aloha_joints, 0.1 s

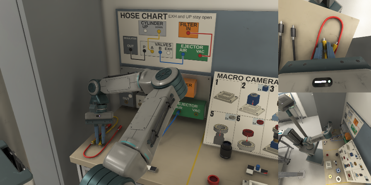R joints -8 66 76 102 -48 86 -125, 289 359 866, -29 -29 -91, -71 70 0, 13. Torso joints 467. Base. Camera -175 -371 1490, 62 65 -43, 71 -70 -4
[-0.146, 1.159, 1.330, 1.780, -0.837, 1.502, -2.183, 0.11, 0.467, 0.000, 0.000, 0.000]

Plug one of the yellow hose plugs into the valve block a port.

[-0.142, 1.143, 1.344, 1.776, -0.820, 1.516, -2.184, 0.00, 0.467, 0.000, 0.000, 0.000]
